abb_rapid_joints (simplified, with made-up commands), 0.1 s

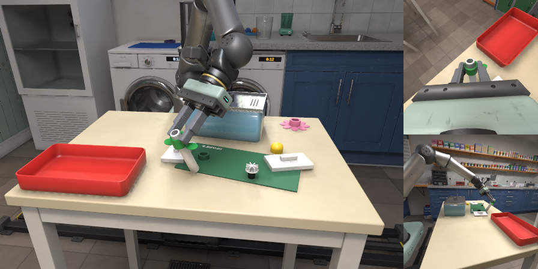R joints -31 30 -14 87 -47 48 88, 687 97 108, 56 -47 -68, -64 -77 0, 30. Torso joints 321. Camera 1230 224 360, -90 -13 -41, -14 99 -1
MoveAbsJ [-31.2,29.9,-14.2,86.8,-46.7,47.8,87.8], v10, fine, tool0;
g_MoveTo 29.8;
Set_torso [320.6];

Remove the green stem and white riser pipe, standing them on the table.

MoveAbsJ [-37.3,30.6,-20.1,90.6,-57.3,45.7,99.1], v300, fine, tool0;
g_MoveTo 0.0;
